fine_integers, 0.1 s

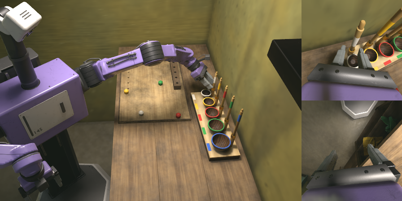R 355 -161 182, 0 0 -100, 0 100 0, 94. L 355 782 112, 71 29 -65, 38 -92 0, 40. Base. Camera 930 -194 1058, -52 49 -70, 68 73 0
35508,-16051,18159,-7,-31410,12,9400,35509,78231,11238,-26579,-5278,-12341,3957,0,0,0

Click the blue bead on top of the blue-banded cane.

35474,-16108,18168,-7,-31418,-4,9400,29108,76296,13034,-26353,-6067,-11919,3957,2,-3,0
